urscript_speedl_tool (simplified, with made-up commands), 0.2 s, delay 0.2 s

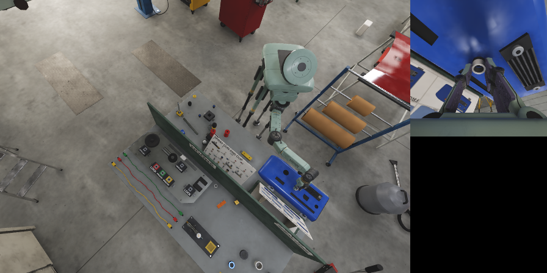R 811 1470 192, 3 97 -26, 99 0 12, 27. Base. Camera 1581, 4 92 39, 100 -5 0

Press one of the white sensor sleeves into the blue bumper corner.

speedl(in_tool([0.001, -0.001, 0.005, 0.00, 0.00, 0.00]), a=5)
rq_move(215)
set_base([0.000, 0.000, 0.00])
